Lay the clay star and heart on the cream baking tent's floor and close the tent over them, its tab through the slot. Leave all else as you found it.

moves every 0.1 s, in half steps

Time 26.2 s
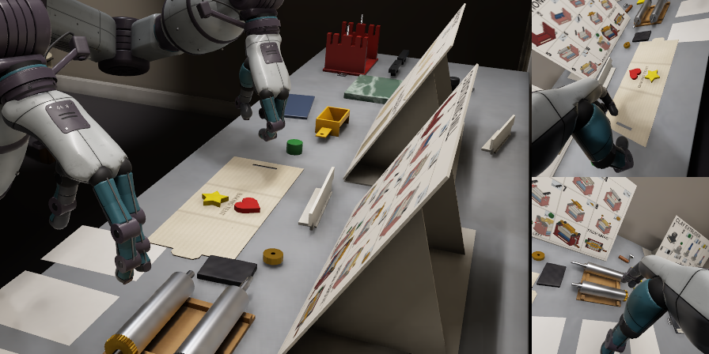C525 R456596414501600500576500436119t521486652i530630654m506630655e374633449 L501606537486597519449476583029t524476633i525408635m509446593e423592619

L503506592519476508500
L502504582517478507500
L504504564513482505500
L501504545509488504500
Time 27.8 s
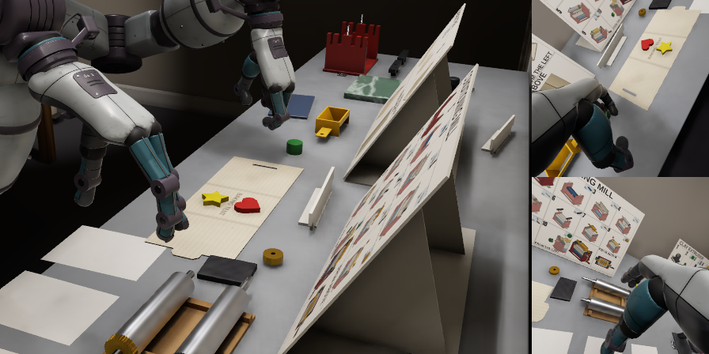C525 R466587421508600495584490447119t521486652i530630654m506630655e377631441 L501606555477593527438464570029t524476633i525408635m509446593e418592622

R543458549494476489500e517480446
R542462555492474488500e518476440
R541462561492470490500e519472434
R538468566493468493500e520466430
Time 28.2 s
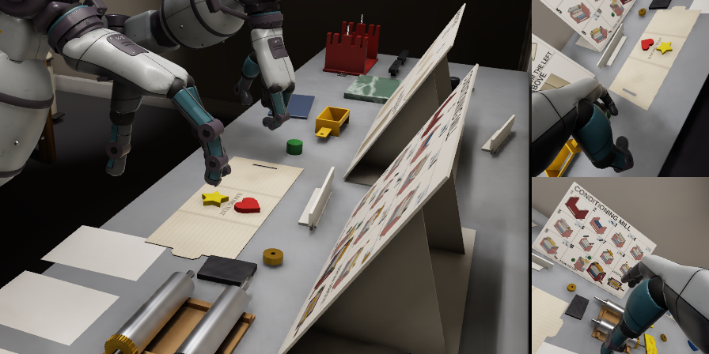C525 R475579433516598491592481466119t521486652i530630654m506630655e381625428 L501606555476593527438464570029t524476633i525408635m509446593e418592622

R533474570495468495500e520460427
R529482573496468497500e519456424
R521492569496468501500e517450422
R514502566497468506500e514446419
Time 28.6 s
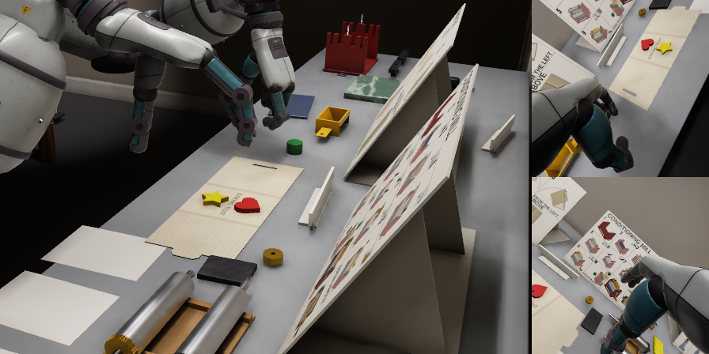C525 R480576448519598489597480489119t521486652i530630654m506630655e386615411 L501606555476593527438464570029t524476633i525408635m509446593e418592622

R507514558498470508500e512440419
R501522549500474512500e510436418
R493530537499476516500e507432420
R489536526500480520500e503428421
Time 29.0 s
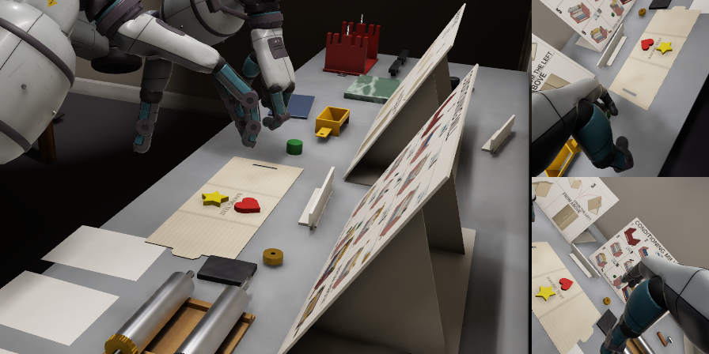C525 R479582458510599488599490508119t521486652i530630654m506630655e388601394 L501606555476593527438464570029t524476633i525408635m509446593e418592622

R483538515502484523500e500424425
R479540502503490525500e496424428
R475540491503494525500e493424431
R473536481503498525500e490424437
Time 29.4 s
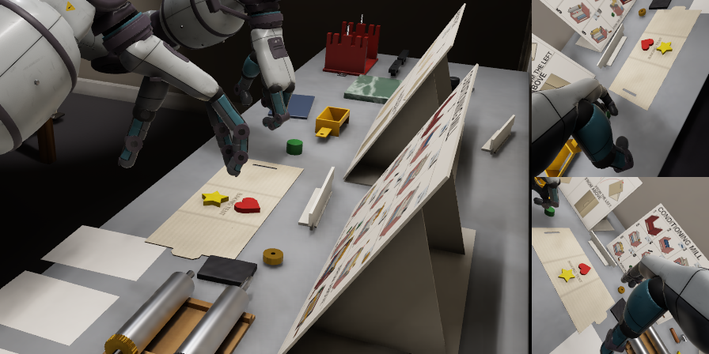C525 R474591458494599488599508514119t521486652i530630654m506630655e388584379 L501606555476593527439464570029t524476633i525408635m509446593e418592622

R473532472505500525500e487426442
R474528468505504525500e484426446
R472524464505508525500e485430452
R475518463506510523500e484434458
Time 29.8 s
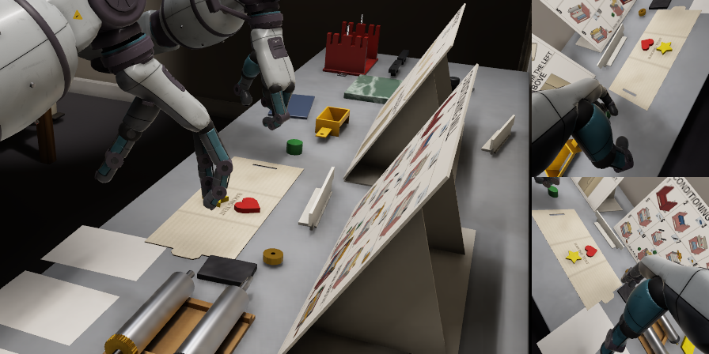C525 R467597451475596491596526511119t521486652i530630654m506630655e385569368 L501606555476593527438464570029t524476633i525408635m509446593e418592622

R477514463504510521500e483440462
R478508465505510517500e484446468
R482506468505510515500e483454472
R485502471504510513500e484460477
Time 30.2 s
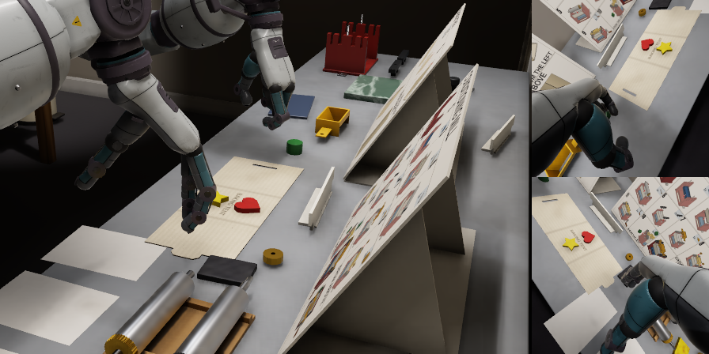C525 R462599444463593496593537505119t521486652i530630654m506630655e381557361 L501606555477593527438464570029t524476633i525408635m509446593e418592622

R486502477504508511500e489468484
R489500482502506509500e489476486
R494500489501504504500e495480493
R497498495
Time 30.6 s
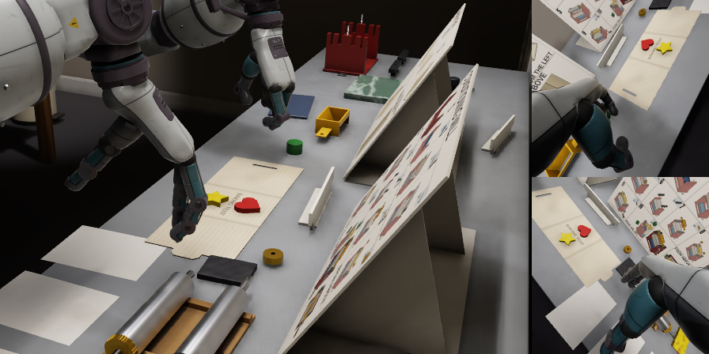C525 R460599441458591499591542502119t521486652i530630654m506630655e379551358 L501606555476593527438464570029t524476633i525408635m509446593e418592622

R498500498500502502500
hold
hold
hold
Lt509495502i499493503m500500503
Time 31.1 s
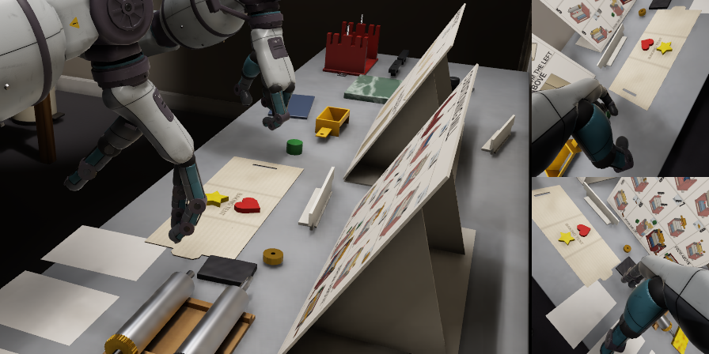C525 R460599441458591499591542501119t521486652i530630654m506630655e379551358 L501606555476593527439464570029t524476633i525408635m509446593e418592622

Lt538476503i500474509m499496525
Lt557451492i503443502m497453559
Lt551431473i507430484m497387543
Lt519425457i511453482m499379505
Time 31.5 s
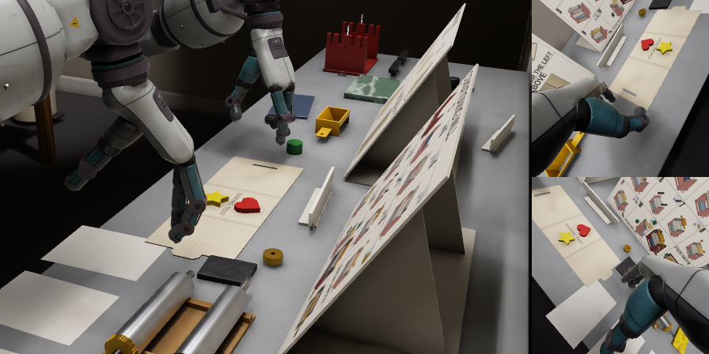C525 R460599441458591499591542501119t521486652i530630654m506630655e379551358 L501606555476593527438464570038t584430627i527348638m505394655e418592622

Lt492443463i510479486
Lt487470478i507491491
Lt488490495i503497497m501499499
Lt493505509i503509509m501536520
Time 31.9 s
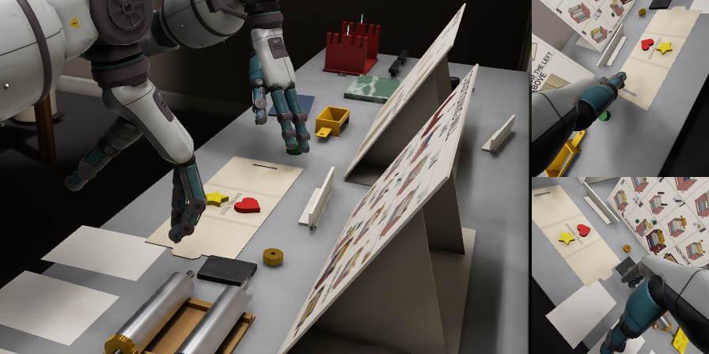C525 R460599441458591499591542501119t521486652i530630654m506630655e379551358 L501606555476593527438464570032t579374591i537325622m506318633e418592622

Lt488516519i503523520m501603511
Lt480523522i503528521m501623459
Lt475519514i502520513m501583427
Lt479513507i500514507
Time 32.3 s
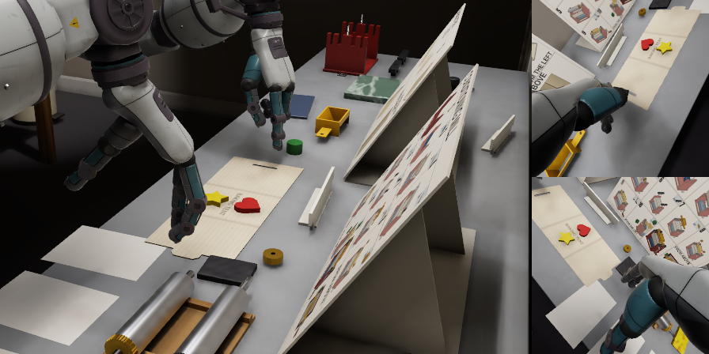C525 R460599441458591499591542501119t521486652i530630654m506630655e379551358 L501606555476593527439464570000t555396615i541353645m507449604e418592622

Lt490504499i499511505
Lt496505502i499507503m500500493
Lt499504502
Rt511506502i501505498m500502500
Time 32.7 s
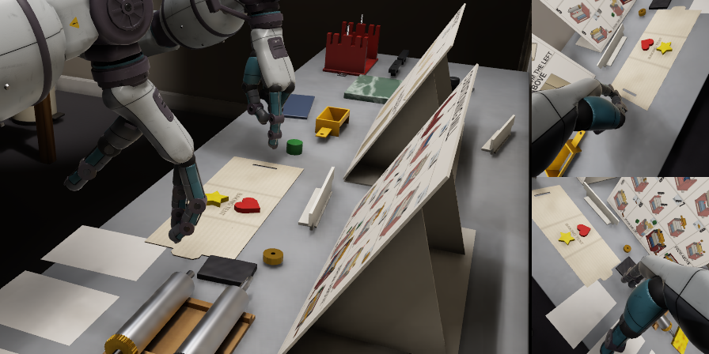C525 R460599441458591499591542501119t521486652i530630654m506630655e379551358 L501606555476593527439464570000t544403617i540363649m507450580e418592622

Rt549536500i502514494m500514498 Lt500501500
Rt572573482i505533481m500533491
Rt557600456i506542470m500542483
Rt505603443i505529476m501536480
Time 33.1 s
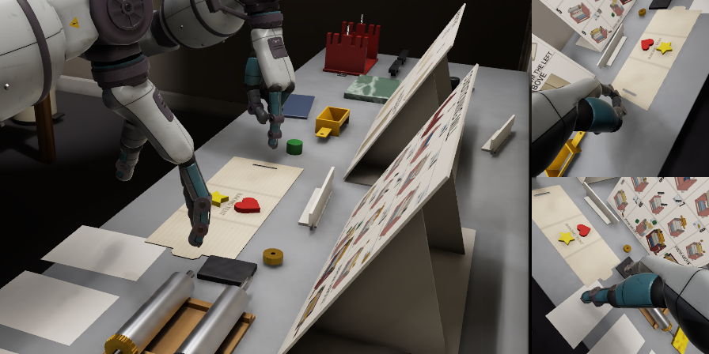C525 R460599441458591499591542501086t597557635i535661636m506664646e379551358 L501606555476593527438464570000t544404617i540364649m507451580e418592622

Rt480569458i503512488m501525481
Rt482530480i501503497
Rt488508498i501498502m500501498
Rt493495509i502489510m500464523
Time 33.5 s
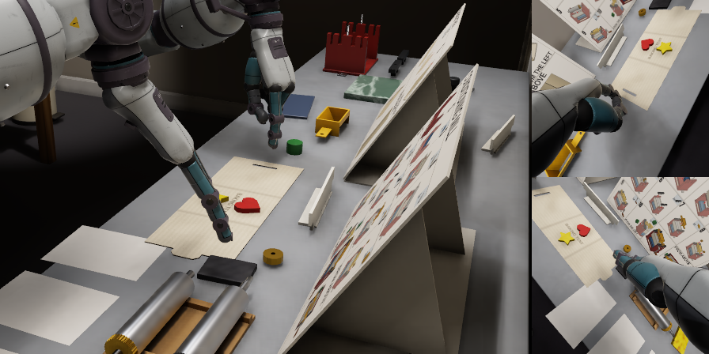C525 R460599441458591499591542501037t580624594i537674624m506687628e379551358 L501606555476593527438464570000t544404617i540364649m507451580e418592622

Rt487486518i503481516m500395519
Rt478478519i503475518m501372467
Rt469481513i500474516m501413430
Rt471491505i500485509m501470442
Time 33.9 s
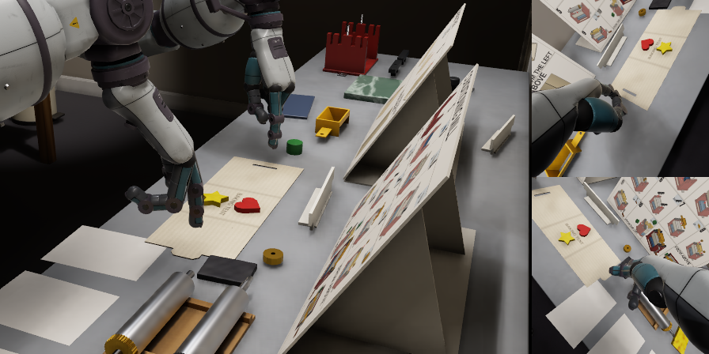C525 R460599441458591499591542501000t564602618i541646646m507552607e379551358 L501606555476593527438464570000t544404617i540364649m507451580e418592622

Rt481494500i500492504m500497479
Rt486496499i500498500m500500492
R500502500i500497500m500500494
R500512500t498490499i500498500
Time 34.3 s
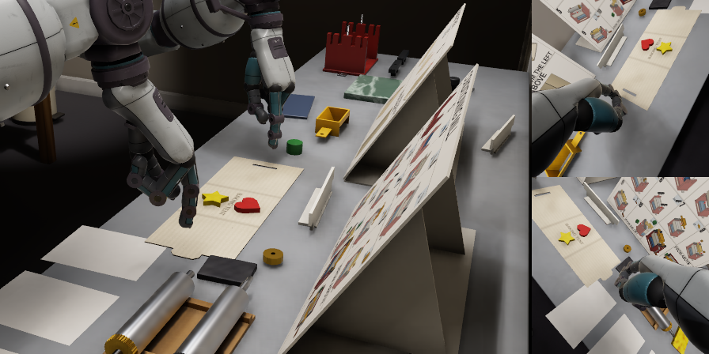C525 R460599441458591499591542501000t546602618i540637649m507550582e379551358 L501606555476593527438464570000t544404617i540364649m507451580e418592622

R500526500t498495499m500500498
R500536502502500500500t499497499
R500536502
R500522500t500499500
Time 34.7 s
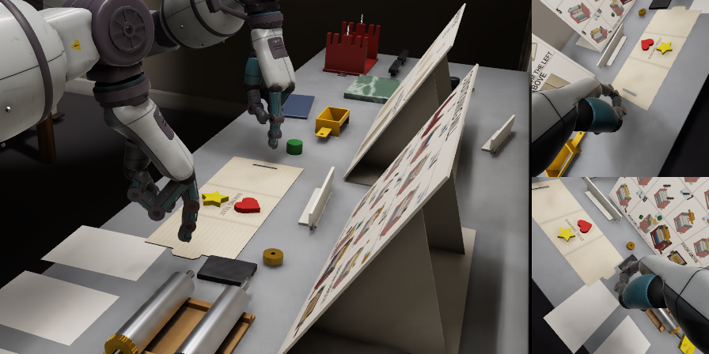C525 R460605441457590500590543502000t544597617i540636649m507550580e379555358 L501606555476593527438464570000t544404617i540364649m507451580e418592622

R500508500
R500502500
hold
L500502500
R493510505 L500512502
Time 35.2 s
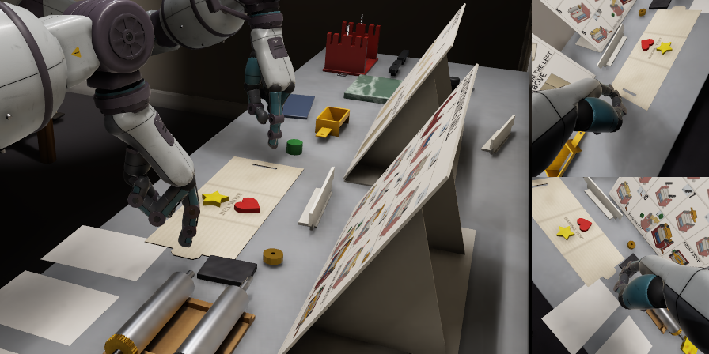C525 R460606441458591500591542502000t544596617i540636649m507550580e379556358 L501606555476593527438464570000t544404617i540364649m507451580e418592622

R483524513 L501528504
R483534513498500500500 L501536504
R490534508 L500534502
R497526504 L500522500
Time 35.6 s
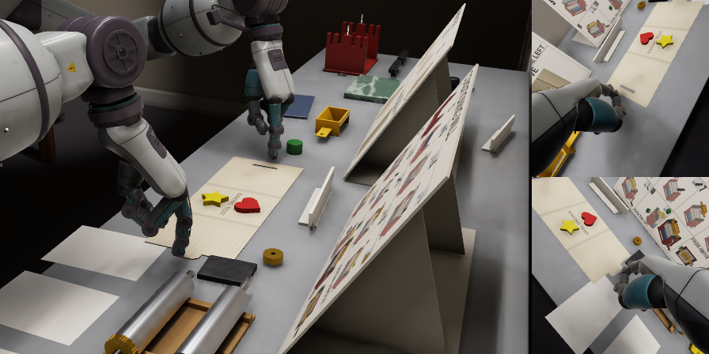C525 R457612443458591499591542501000t544596617i540636649m507550580e378559358 L501613556476593527439464570000t544404617i540364649m507451580e415594622

R500516502 L500512498
R503506505 L497508495500500500500
R504506509e507496505 L496508491
R504504511i501500501 L496508489
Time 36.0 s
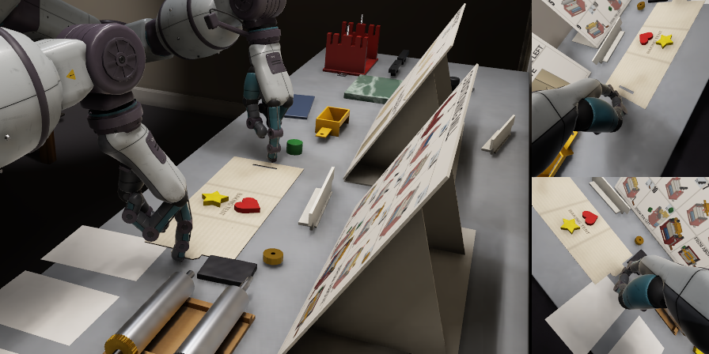C525 R457614444459591499591541501000t544596617i539635650m507550580e378560358 L500614554477594526438466571000t544404617i538365650m507451580e414595622

R504504511 L498508491i502499500
Ri502501500 L497506493i503498499
Li504497499
Ri504502499 Li505496498
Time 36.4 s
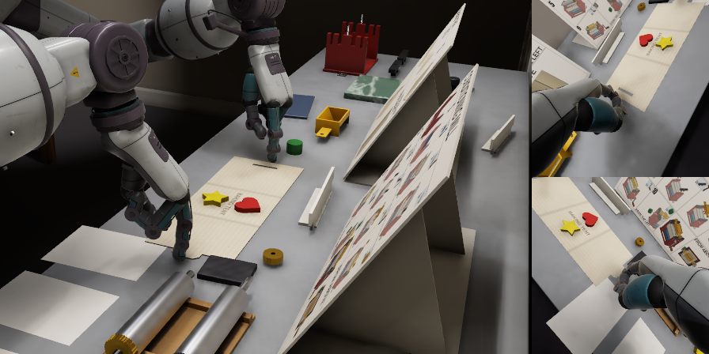C525 R458614445459591499591541500000t544596617i538633651m507550580e379560359 L500614553478594526437466570000t544404617i537367651m507451580e415596621

R499506504502498502500i504503498 Li506495498
Ri505504498
R500502502 L498504498i507495498
R500498502i506505498 L500500500i507494498
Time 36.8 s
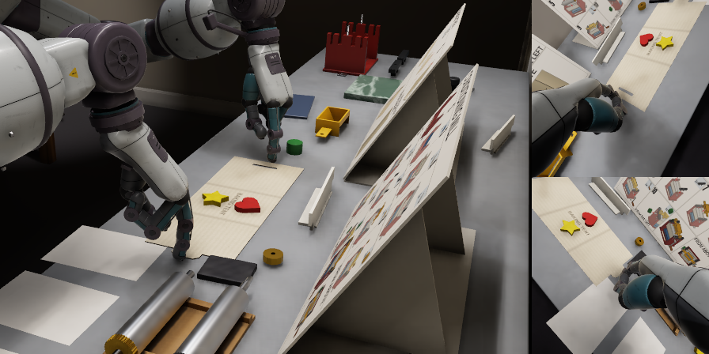C525 R458614445459591499591541500000t544596617i538634650m507550580e379560359 L500614554477594526437466570000t544404617i538366650m507451580e415595621

R502486502 L500488500i508494498
R501470504i506505498 L499470496i507494497
R502454511 L496452491i506494497
R503446515i506505498 L494444487e524468505
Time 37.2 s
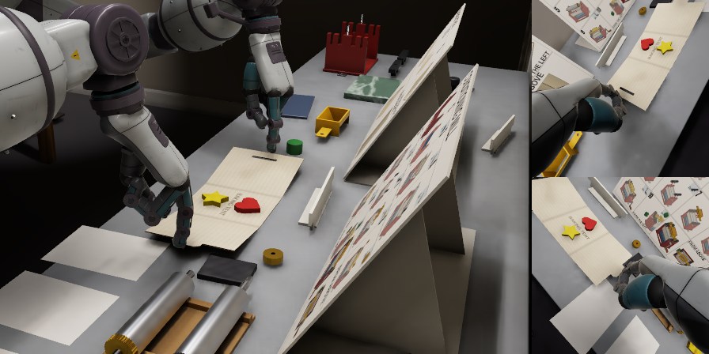C525 R458607445458591499591542500000t544596617i539636650m507550580e380557359 L500607553477594527437465569000t544404617i540366650m507451580e417593622

R504446519i507504498 L493444484e522452512
R506452523i507504498 L492448480i505493497e522452512
R506460523 L492458478i505493497
R506470520 L494470480
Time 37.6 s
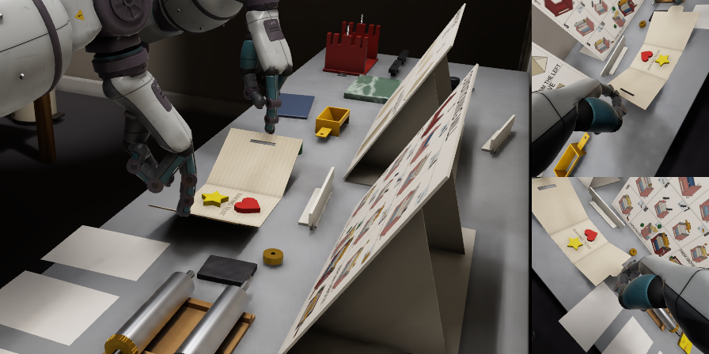C525 R459598449458591499591542499000t544596617i540636650m507550580e383552361 L499597550477594527437465569000t544404617i541364650m507451580e421585623

R505484515i506504498 L496484487
L498494491
R500510502 L502508500
R498524491 L504524511
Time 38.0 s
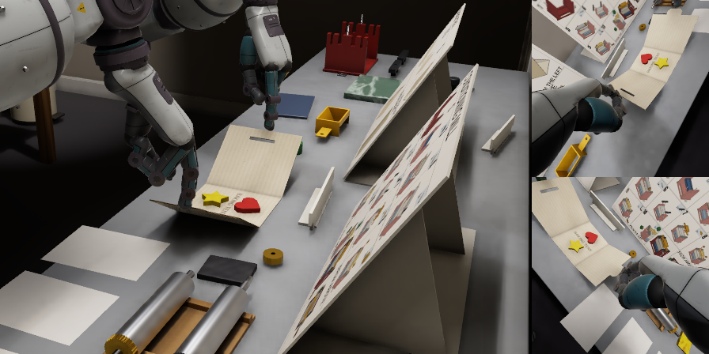C525 R459597449459591499591541499000t544596617i540636650m507550580e384551362 L499596549477594527437465570000t544404617i541364650m507451580e422584623

R493538484504496499500e479520482 L507542518498502502500i504494497
R490548480505498495500 L508552522494502501500
R486552477508500489500 L505552527488502498500
R483550472514500482500 L504548531483500495500
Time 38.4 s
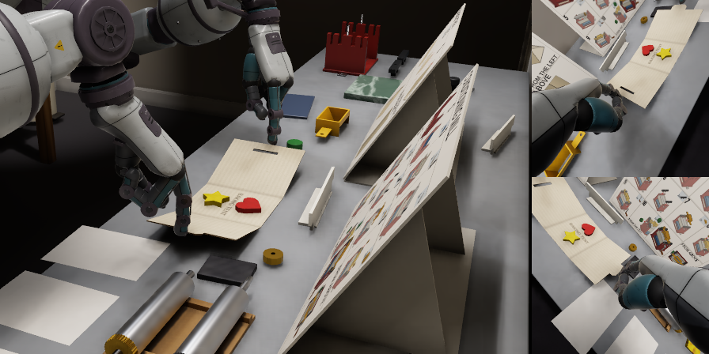C525 R457607444464593503593536500000t544596617i544638649m507550580e377557357 L500606555478595521437470572000t544404617i543361648m507451580e416591623

R482554476517502477500i503504498 L501552527479498494500i502496498
R485558485517504477500i499500500 L499556516477498493500i499501501
R491544494514504482500i495497501 L498544508483498495500i496505502
R496520499i495496502 Li496505502
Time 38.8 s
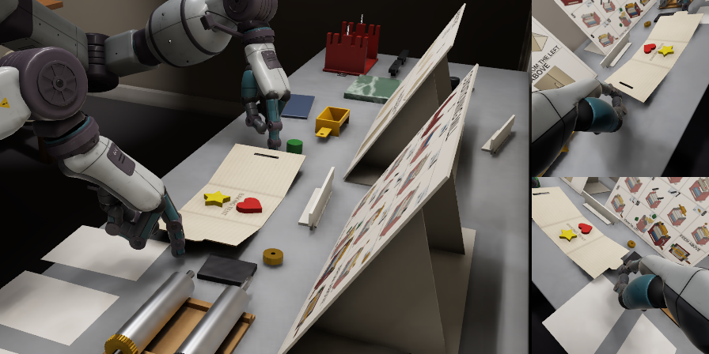C525 R455617442478597514598522501000t544596617i542638649m507550580e363570349 L500616557481598507435483574000t544404617i542362649m507451580e404603621

hold
Li499501501
hold
R506500509e511492506 L498500489500502500500
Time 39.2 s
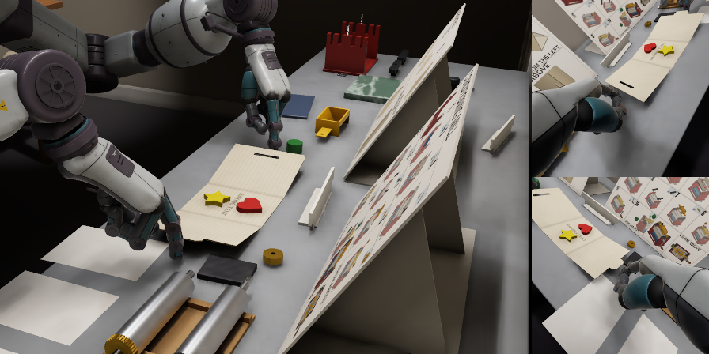C525 R455617442478597514598522501000t544596617i540636650m507550580e363570349 L500616557482598507435483574000t544404617i540363650m507451580e404604621

R516500521 L496498477
R515490527503502494500 L495486475494500499500
R508476524509504487500 L494472478487498495500
R501464527514504478500 L486458477481498494500
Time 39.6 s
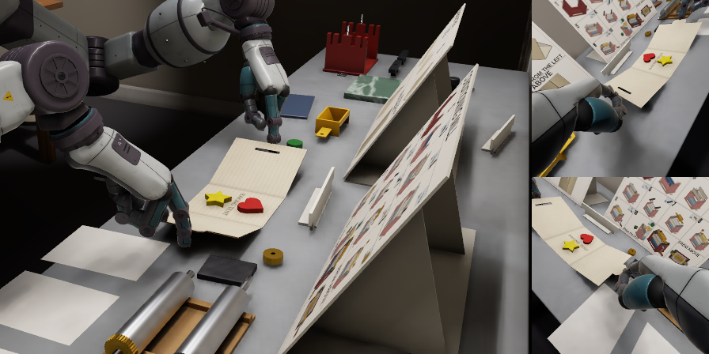C525 R458613447485597518599516499000t544596617i538634650m507550580e365570350 L499612552484599501434489574000t544404617i537366651m507451580e404605620

R502462533517504475500i504503499 L481454472477498493500i504497498
R505466540517504475500 L481458464475498493500i504497498
R509470547517504475500 L480466455474498495500
R512480551517506475500e496536511 L480478447474498495500
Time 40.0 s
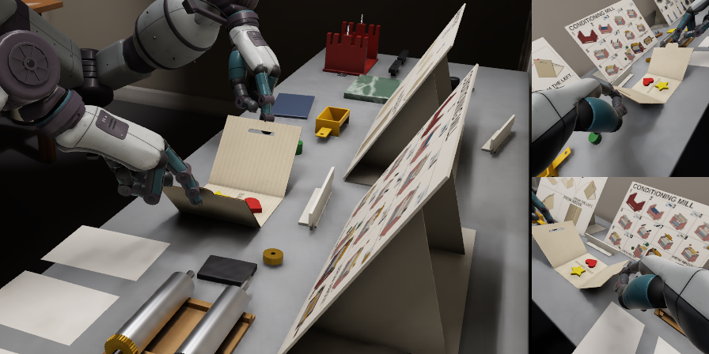C525 R460606457503595530600498496000t544596617i540637650m507550580e361577350 L495603543489598483432505573000t544404617i541363649m507451580e401612616

R514488554515506476500i501500499 L476492442477498493500
R514494554512504480500 L476504442483498495500
R514500552509502485500 L480510447486498497500
R514502541506500491500 L486510459490498498500i500500501
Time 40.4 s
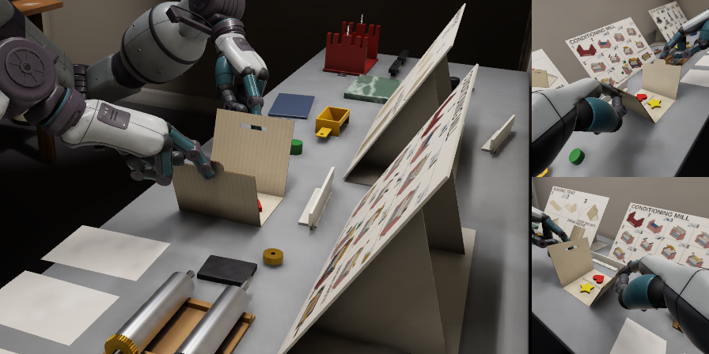C525 R464605468516591537599486492000t544596617i541637649m507550580e363585355 L491604531493595471431516571000t544404617i541363649m507451580e397620611

R512502531i500499501 L489506471i499500501
R507500518 L493504482i499501501
R500500508 Li499500500
hold
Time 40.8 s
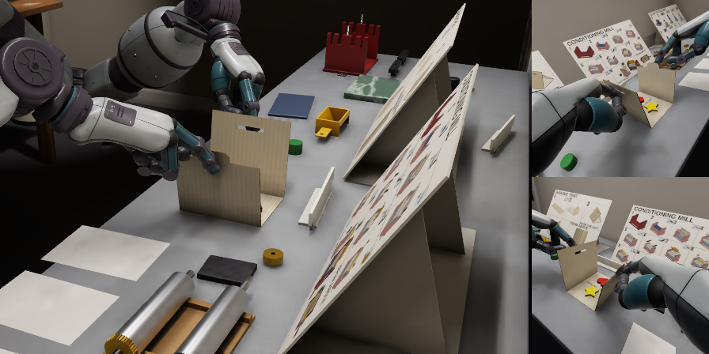C525 R465605471517591538599485492000t544596617i540636650m507550580e366587358 L490605528493595470431517570000t544404617i540363650m507451580e396621609

hold
R502500509 L497500493i501500500
R506498520 L494500487
R511498529e525498519 L494500480
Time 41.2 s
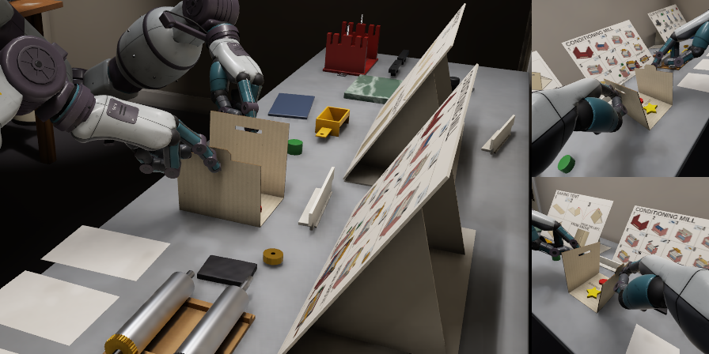C525 R466605474517591538599485492000t544596617i540636650m507550580e367587360 L489605526493595470431517570000t544404617i540363650m507451580e396622609

R512500533i500501500e528498522 L492500476500502502500i501500499
R514504535500502500500e528502526 L491500474
R514506535e527506528 L491502474
R512506533e524506525 L490504476i501500500
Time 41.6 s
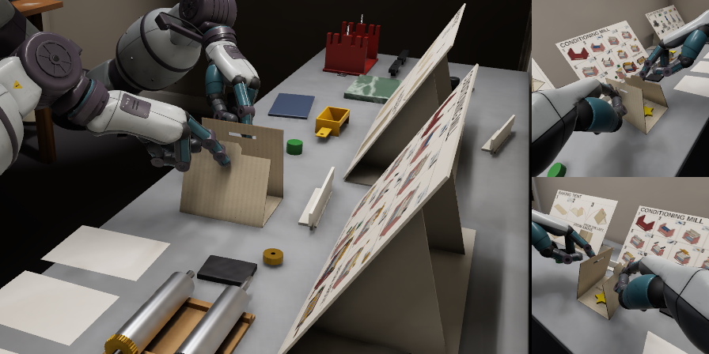C525 R469605481517591538599485491000t544596617i540636650m507550580e373588365 L487605521492595470431517571000t544404617i540364649m507451580e397622609

R508508530i501500499 L492504478
R508508522 L493504482
R505506515 L496504487
R502502509 L497502493
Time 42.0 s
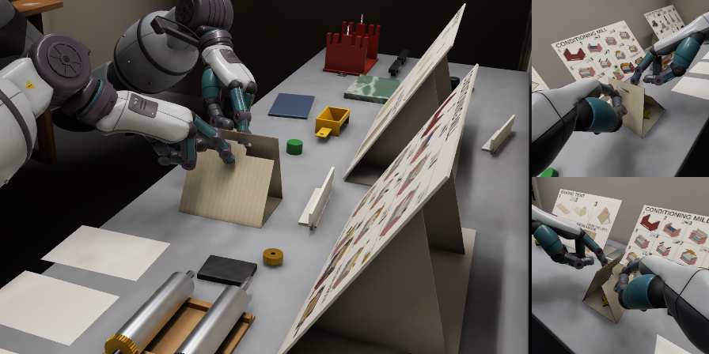C525 R470607485517591538599485491000t544596617i540636649m507550580e377589369 L486606517492595470431517571000t544404617i541364649m507451580e398622608

Ri500499500
Ri500499501
Ri500499501
hold
R500502498500498500500 L499502494i500500501
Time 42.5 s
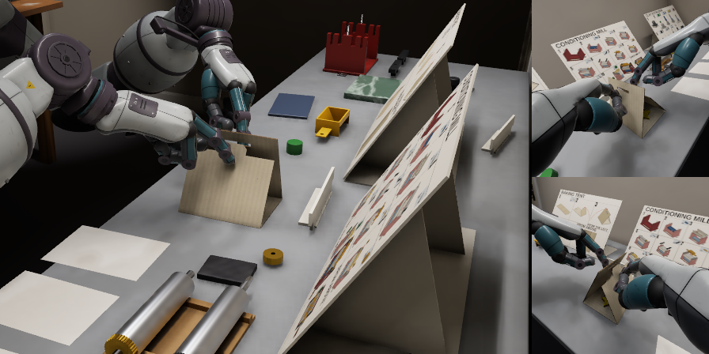C525 R470607486517591538599485492000t544596617i540636650m507550580e377589369 L486606517492595470431517571000t544404617i541364649m507451580e398622608

L498502489500498498500
R500502500i500501500 L498502491i499500500
R502502502 L499502496i500498499
R503502505 Li500498499
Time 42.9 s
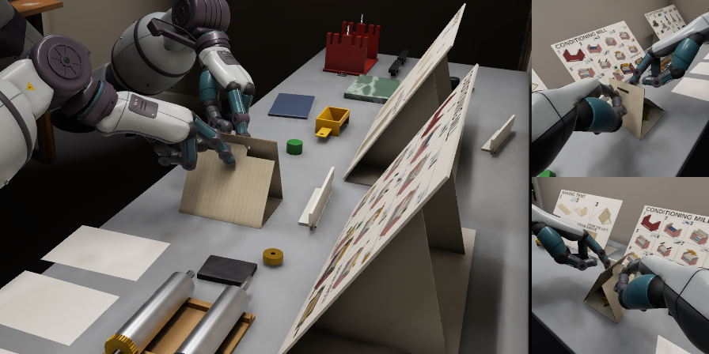C525 R470607486517591538599485492000t544596617i540636650m507550580e377589369 L486606516493595470431517570000t544404617i539364650m507451580e397623608

R503504507 L502502500i501499500
R502506509i501499500 L502500502
R503506507
R498514498 Li501499499
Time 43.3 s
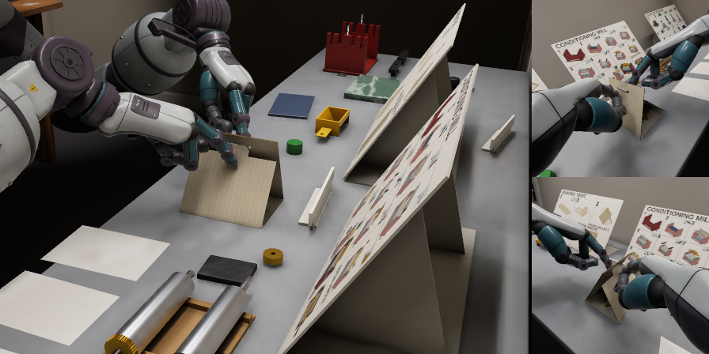C525 R471608487518591538598484492000t544596617i540637649m507550580e377590370 L486606516493595470431517570000t544404617i540363650m507451580e397623608

R494526487 L498502498i501500500
R492532478 L499502494i501500499
R490534476i500498501e475506481 L498502491i501501500
R492530478i500498501 L498502491
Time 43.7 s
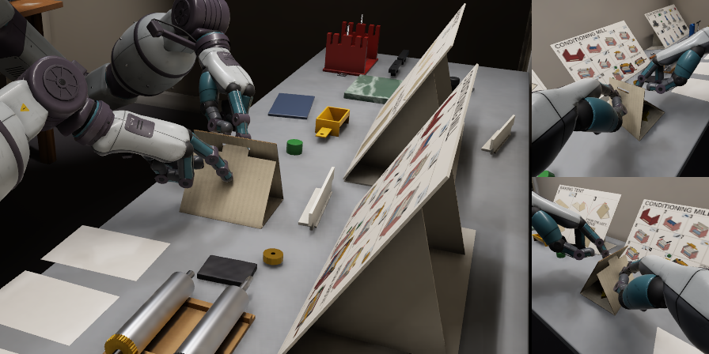C525 R469614482518591538598484492000t544596617i541637649m507550580e373593368 L486606515493595470430517570000t544404617i540364649m507451580e397623608

R495522483i500497501 L496504491
R498514491 L496504491
L496506489
Ri500498501 L498506489
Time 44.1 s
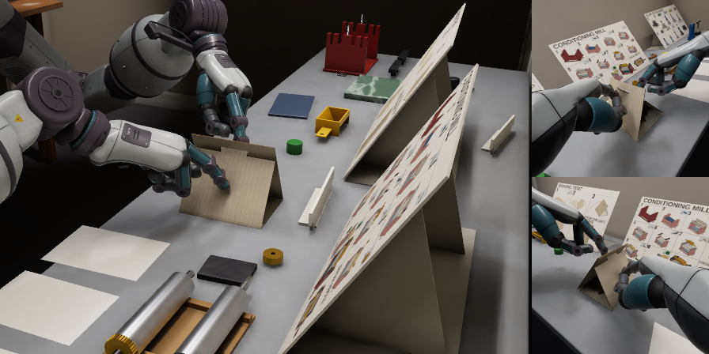C525 R468616480518591538598484492000t544596617i540636649m507550580e370594366 L485607513494595469430518569000t544404617i539364649m507451580e397623607

Ri500498501 L498506491
Li503500500
hold
hold
R498502498 L503498505
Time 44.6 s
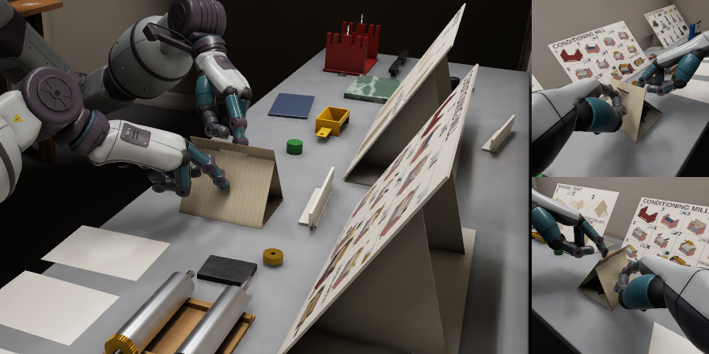C525 R468616480518590538598484491000t544596617i540636650m507550580e370594366 L485607513494595469430518569000t544404617i539364650m507451580e397624607

R496494489 L504492513i504500500
R486478479 L503476525i502500500
R475460473i500501499 L499462536i499500500
R461444478e488466467 L484446542i498500500
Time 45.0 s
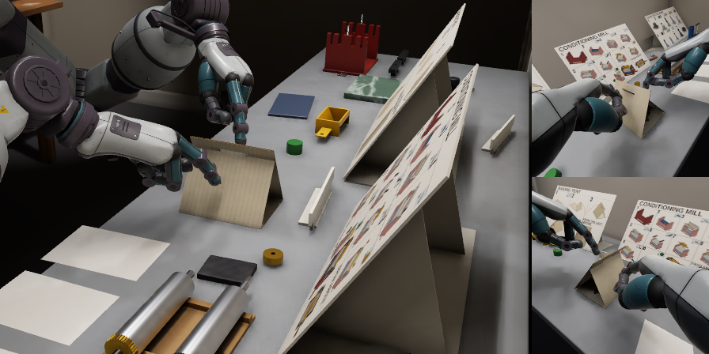C525 R464610476517591538598485492000t544596617i540635650m507550580e367592362 L485601519493595470431518570000t544404617i542364650m507451580e398621609

R454434487e492460470 L471436543i498500500
R451434491i500501500e494462477 L470434541
R456440494e496466479 L473440535
R467456494 L479454526
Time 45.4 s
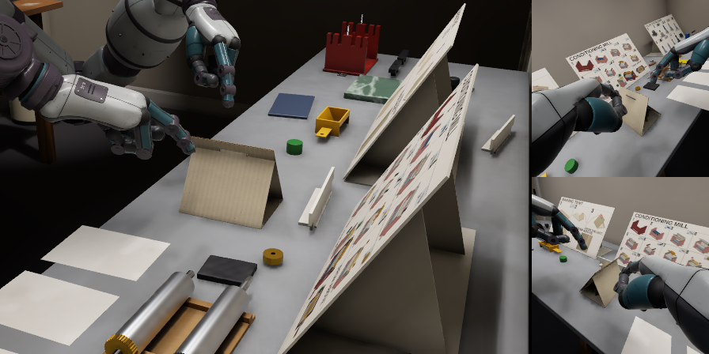C525 R455597474518591538598484492000t544596617i540636650m507550580e366584357 L479588527494595469431518570000t544404617i540364650m507451580e398618612

R478468496 L486468518
R490484498 L494486509
L499496504502500502500
hold
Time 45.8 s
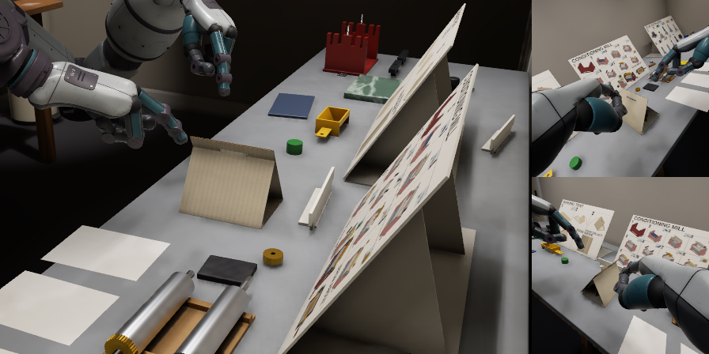C525 R453594473517591538599485492000t544596617i540636650m507550580e365582355 L477585529493595470431517570000t544404617i540364650m507451580e399617613

R500500500
hold
hold
hold
